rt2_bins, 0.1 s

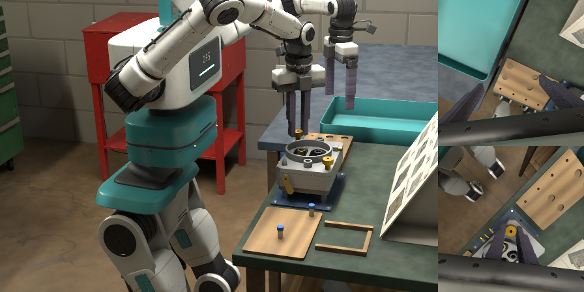R 384 30 128, 0 0 -100, 78 63 0, 23. L 442 260 148, 0 0 -100, 59 -81 0, 128. Base. Camera 826 -1628 794, -34 86 -38, 93 36 -4

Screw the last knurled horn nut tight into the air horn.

0 128 128 128 129 130 95 179 128 128 128 128 128 128 1 128 128 128
